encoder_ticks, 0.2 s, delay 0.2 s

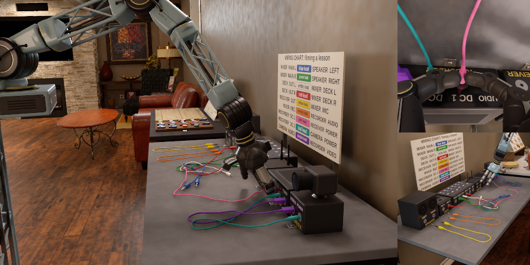R joints 20 65 -15 83 -113 -25 13, 819 -380 42, 39 0 -92, 12 99 5, 4, tips 0 -16 158, 30 126 155, 0 11 161, -30 126 156. Torso joints 642. Camera 284 -1398 469, 29 94 -20, 95 -30 -3
2278,2791,1874,2994,766,1766,2191,4,0,-16,158,30,126,155,0,11,161,-30,126,156,642

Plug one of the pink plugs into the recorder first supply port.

2276,2791,1872,2991,765,1763,2194,0,0,-6,152,30,126,155,0,-4,153,-30,127,156,642
